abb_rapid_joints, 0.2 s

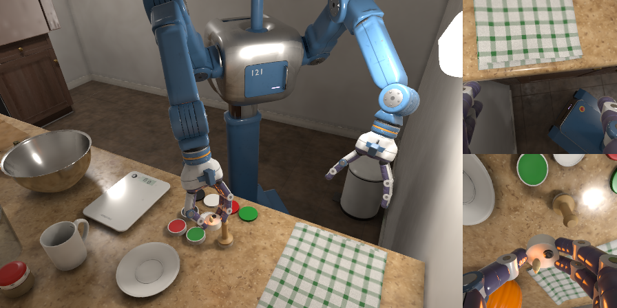R joints 142 17 87 -10 -38 -116, 650 -318 132, 28 6 -96, -34 94 -4, 28, tips 0 -22 145, 12 24 146, -12 23 147. L joints 136 -10 82 41 -46 16, 651 68 118, 17 -38 -91, -82 -57 9, 126, tips 0 76 146, 12 -74 147, -12 -74 147. Torso joints 753. Camera 1133 -395 658, -79 21 -58, 28 96 -3
T_ROB_R: MoveAbsJ [142.0,16.9,86.8,-9.8,-37.9,-115.9], vmax, fine, tool0;
T_ROB_R: g_MoveTo 28.5;
T_ROB_R: Set_thumb [0.0,-21.7,145.4];
T_ROB_R: Set_index [11.5,24.3,146.0];
T_ROB_R: Set_middle [-11.5,23.3,146.7];
T_ROB_L: MoveAbsJ [135.6,-9.8,82.0,40.7,-45.6,16.4], vmax, fine, tool0;
T_ROB_L: g_MoveTo 126.1;
T_ROB_L: Set_thumb [0.0,75.6,145.8];
T_ROB_L: Set_index [11.5,-74.1,146.5];
T_ROB_L: Set_middle [-11.5,-74.1,146.5];
Set_torso [753.0];

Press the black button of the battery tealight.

T_ROB_R: MoveAbsJ [141.7,23.2,84.0,-19.4,-40.8,-105.5], vmax, fine, tool0;
T_ROB_R: g_MoveTo 13.5;
T_ROB_R: Set_thumb [0.0,-1.4,137.4];
T_ROB_R: Set_index [11.5,8.5,141.2];
T_ROB_R: Set_middle [-11.5,6.0,140.8];
T_ROB_L: Set_thumb [0.0,75.5,145.8];
